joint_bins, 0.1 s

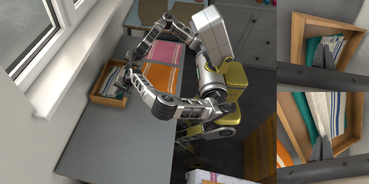R joints 108 37 -104 105 -108 75 -12, 531 -146 77, 51 -6 -86, 85 -10 52, 3. L joints 116 22 -117 94 -96 58 -21, 556 65 76, 51 -7 -86, 85 -10 51, 2. Torso joints 240. Base. Camera 367 723 931, 6 -62 -78, -100 -10 0

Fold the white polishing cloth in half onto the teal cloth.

127 129 129 130 130 128 128 0 128 128 127 131 127 129 130 0 128 128 128 128
